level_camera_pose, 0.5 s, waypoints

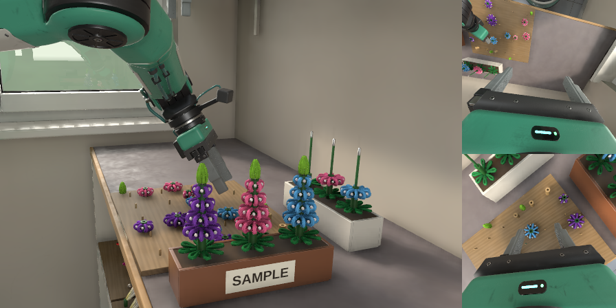R -10 258 806, 51 86 -5, -10 0 -100, 65. L -128 -73 1095, 0 100 0, -39 0 92, 110. Base. Camera 358, 1 25 97, 100 -2 0
R498565451551586495490500400065 L468482524500600500461500592110 B500500500

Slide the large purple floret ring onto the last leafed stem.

R476572450548586484468500405065
